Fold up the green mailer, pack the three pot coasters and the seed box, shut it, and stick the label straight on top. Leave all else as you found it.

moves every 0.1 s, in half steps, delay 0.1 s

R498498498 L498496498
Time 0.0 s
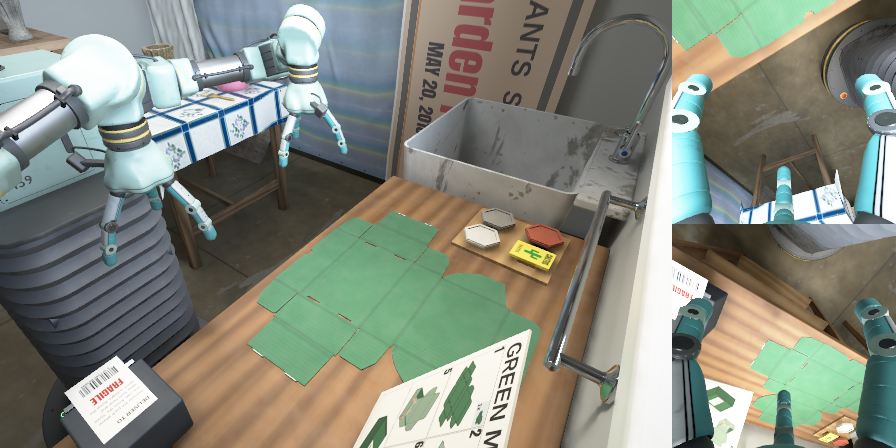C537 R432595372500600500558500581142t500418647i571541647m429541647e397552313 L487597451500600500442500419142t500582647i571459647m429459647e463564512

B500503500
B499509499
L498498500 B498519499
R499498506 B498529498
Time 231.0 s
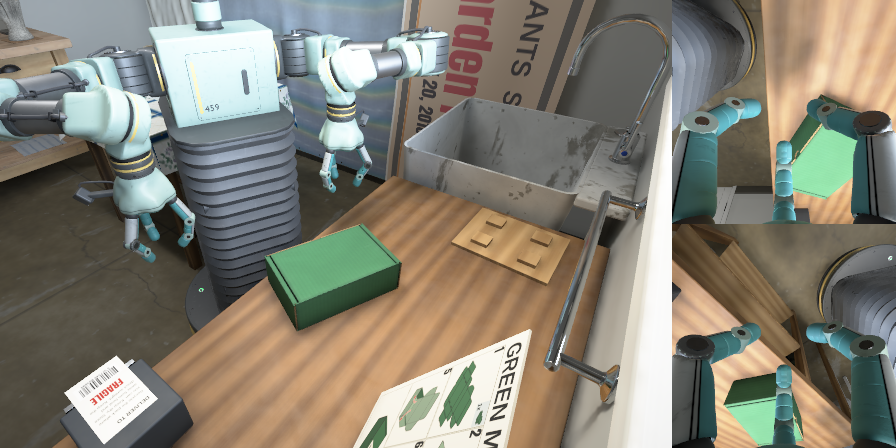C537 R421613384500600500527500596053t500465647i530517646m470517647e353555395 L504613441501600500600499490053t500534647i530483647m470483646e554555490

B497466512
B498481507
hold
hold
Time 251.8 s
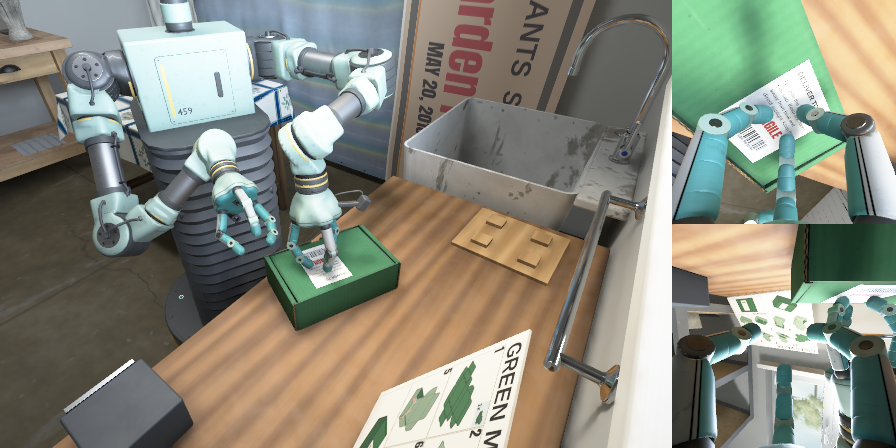C537 R464616392545539420585454526052t500466647i529517647m471517647e384633416 L496628390509598481546479414030t500523646i519490645m477491646e523560463

R458470457e457476463 L493482519i500498502m505493502
R457468459t500495500i505503500m495502500 L480482542i501497502
R457466459 L470490559i502498501m501496501
R456466460t500495500i504502500m496503500 L471506553i501500500m498502500
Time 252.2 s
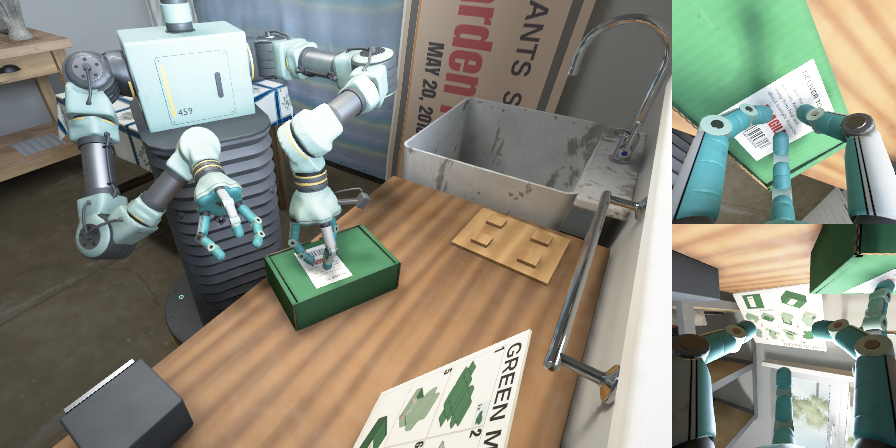C537 R458612385545539420585454526063t500460647i534520647m466519647e378630412 L496627391510598482547479414028t500523646i518488647m483486647e523559464

R459468462 L479522536i501501499m497504499
R469478470i502501500 L490524517
R482486483
Li500499501m497500501
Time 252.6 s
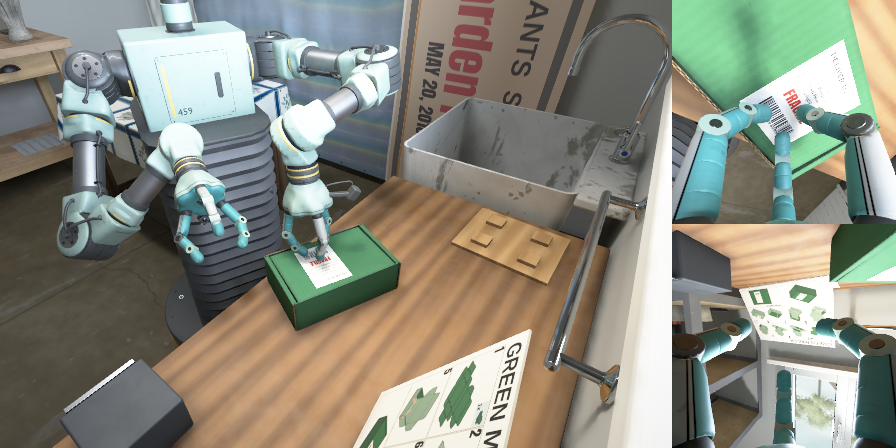C537 R451607379545539420585454526073t500455647i538522647m462522647e372627408 L492628398510598481547479414028t500523646i520490646m482489646e526559466

hold
Li500497502m496498502
Li500496502
Lm496497502
L500506500i501495502
L502486501m495496502
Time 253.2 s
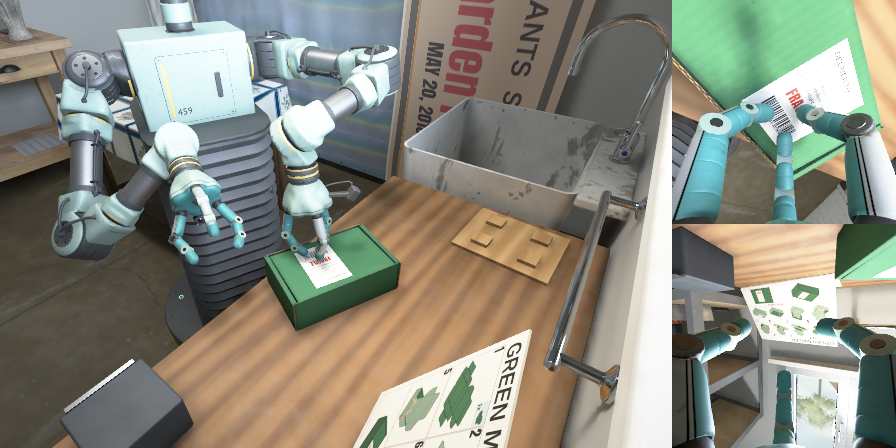C537 R450607378545539420585454526073t500455647i538522646m462522647e371626407 L492628399510598481547479414027t500523646i519491645m482490645e526559466

L506462506502500501500t500502500i503493502m493495502
L523442520502496504500i504493502m492495502
L543428537506490506500t500504500i505497501
L569434557509484508500t500504500i504500499m498499499
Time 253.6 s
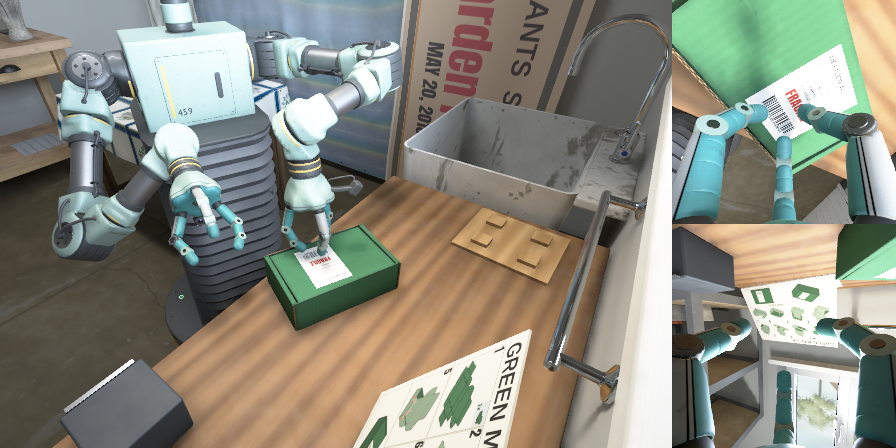C537 R451607377545539420585454526073t500455647i538522646m462522647e371626407 L493624400509598483547480414037t500525646i522485647m475486647e526557467

L589448573513480510500t500504500i503501499
L601458580515478511500t500505500i504499499m498499499
R499498502 L607464586515478511500t500504500
L607466586516478512500t500506500i506497500m495497500
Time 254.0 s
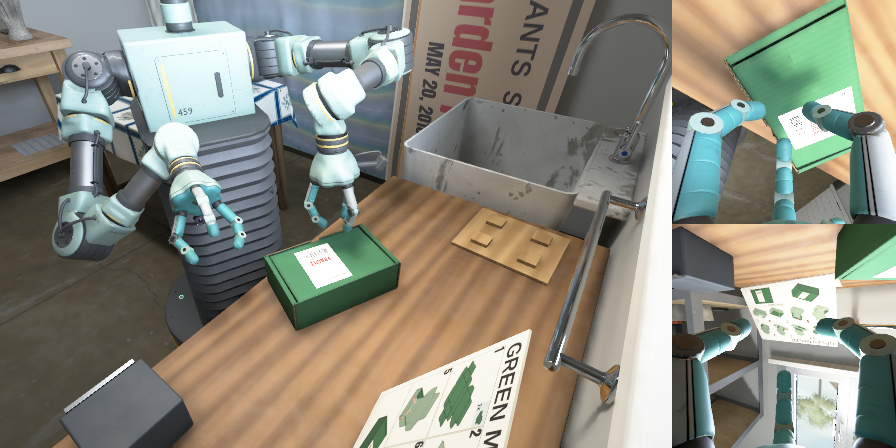C537 R451607378545539420585454526073t500455647i538522646m462522647e371626407 L506616410506599489556488418045t500530646i526485647m474485646e533552477

L604468584515478511500t500504500i504498500
L593472575514480508500t500505500i505498500m495497500
L577478563512482507500
L549484543i502499500
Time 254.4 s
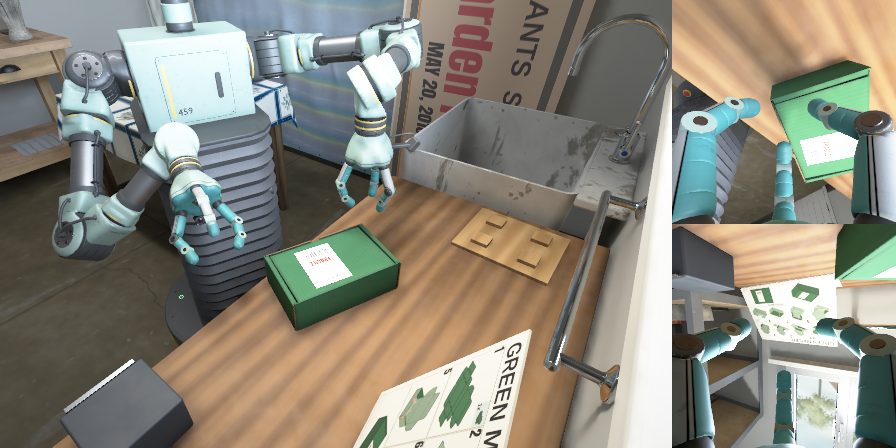C537 R451607378545539420585454526073t500455647i538522646m462522647e371626407 L521612422501600497565497424056t500536647i531482647m469482646e540549490

hold
hold
hold
L499496502
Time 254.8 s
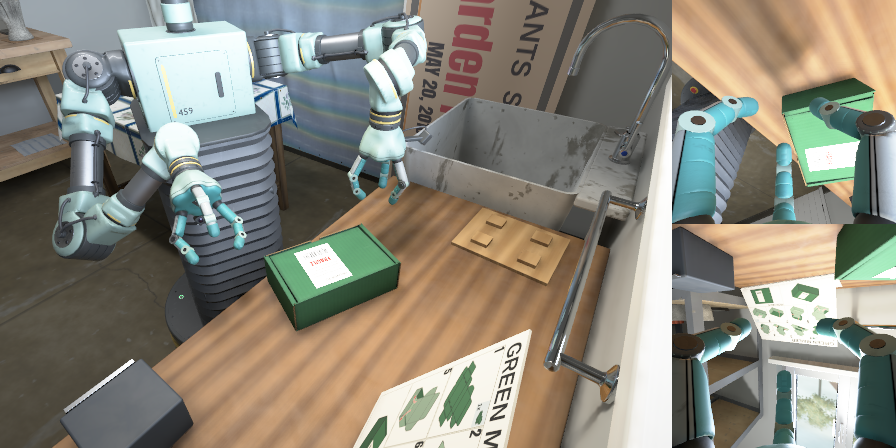C537 R451607378545539420585454526073t500455647i538522646m462522647e371626407 L526611426500600500568500427059t500537647i532481647m467481646e542549495

hold
hold
hold
L497496501
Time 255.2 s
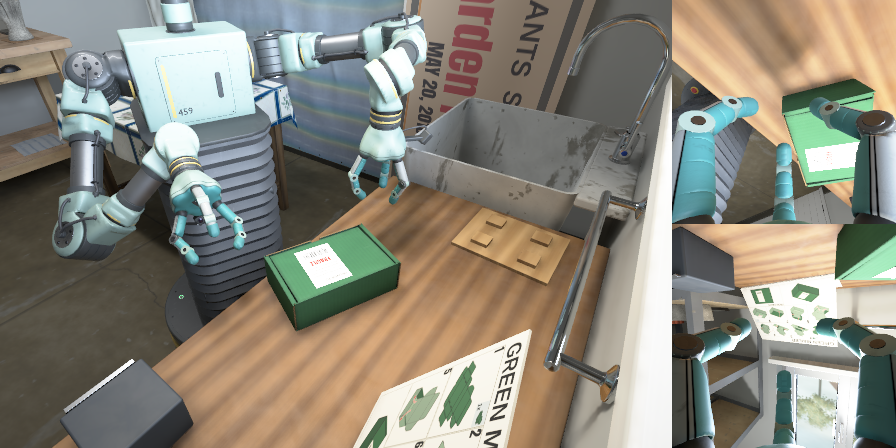C537 R451607378545539420585454526073t500455647i538522646m462522647e371626407 L526611426500600500568500427059t500537647i532481647m467481646e542548495

R496496502 L498496499
hold
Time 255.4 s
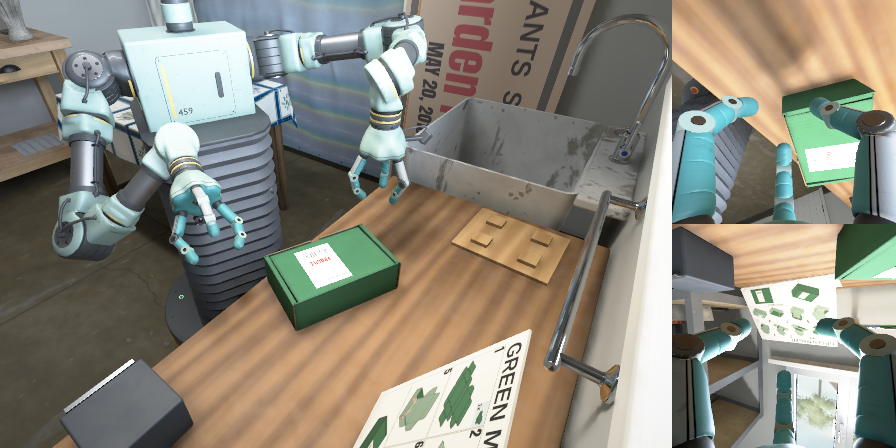C537 R451607378545539420585454526073t500455647i538522646m462522647e371626407 L526611426500600500568500427059t500537647i532481647m467481646e542548495

hold
L497496501
hold
hold
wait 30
done
